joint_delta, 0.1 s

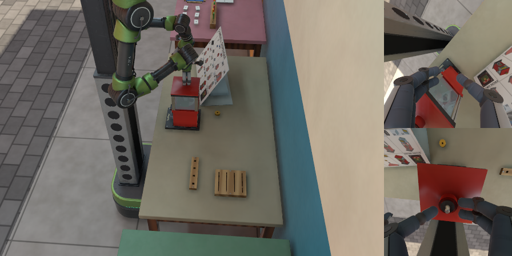R joints -39 -21 129 38 -87 123, 246 9 294, -4 5 -100, 19 -98 -5, 33, tips 0 -25 129, 12 25 131, -12 25 131. L joints -11 -40 137 -13 -85 -131, 197 181 268, -29 -25 -92, 72 58 -39, 32, tips 0 25 145, 12 -24 146, -12 -24 147. Torso joints 827. Base. Camera 405 -1455 1538, -6 67 -74, 100 9 0

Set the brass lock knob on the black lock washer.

R500511535499464528501t500500500i500500500m500500500 L500500500500500500499t500500500i500500501m500500500 B500500500
